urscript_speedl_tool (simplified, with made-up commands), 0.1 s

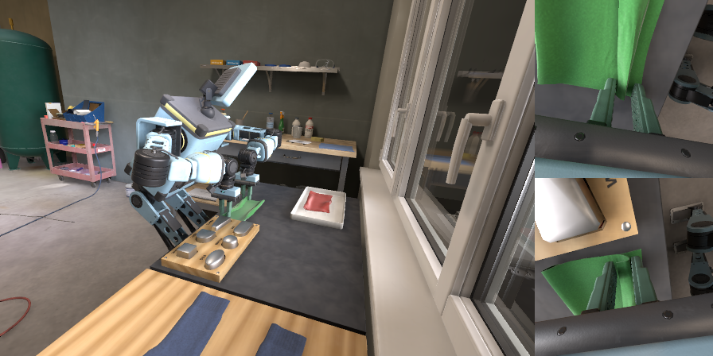R -145 468 971, 0 100 0, -94 0 34, 20. L -73 472 1182, 2 100 1, -94 1 35, 20. Base. Camera 488, 2 30 96, 100 -7 0

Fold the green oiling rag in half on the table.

right: speedl(in_tool([-0.006, 0.022, 0.001, -0.12, 0.00, 0.00]), a=5)
right: rq_move(209)
left: speedl(in_tool([0.000, 0.015, 0.001, -0.11, 0.01, 0.00]), a=5)
left: rq_move(208)
set_base([0.000, 0.000, 0.00])
